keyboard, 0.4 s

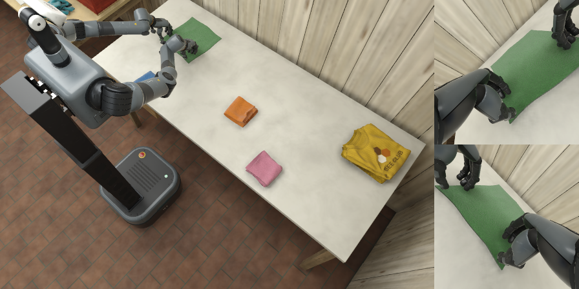R -226 1397 1260, -1 100 0, 47 0 88, 31, tips 17 23 123, 26 71 125, 6 70 124, -15 71 121. L -364 1397 1404, -1 100 0, -76 -1 -66, 32, tips 17 -23 124, 26 -70 125, 6 -71 125, -15 -71 121. Base. Camera 2230, -4 90 44, 100 4 0

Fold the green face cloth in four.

R> d2 f9 s1 L> d2 f10 w1 l1
